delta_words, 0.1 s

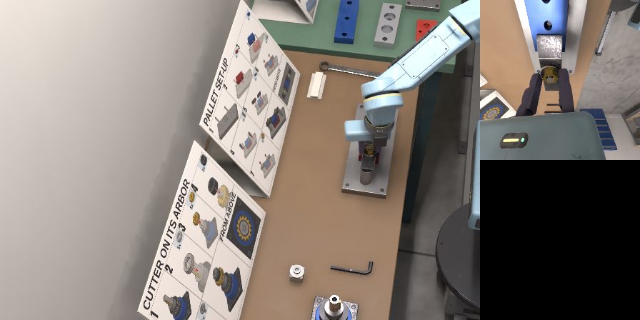R 222 1507 1115, 0 100 1, 100 0 0, 29. Base. Camera 1617, -6 81 59, 100 7 0

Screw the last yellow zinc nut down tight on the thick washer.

R left 2 away 5 ccw 20 B500500500
